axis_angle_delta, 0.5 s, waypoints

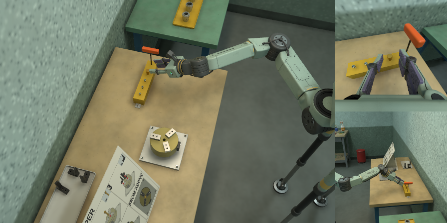R 934 -110 110, 83 -19 -53, -22 -97 0, 40. Base. Camera 604 863 1351, 14 -52 -84, -96 -29 1

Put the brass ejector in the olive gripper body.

position: 3.8 -0.5 -3.8; rotation: -0.08 0.06 -0.99 0.4; gripper: 2.9
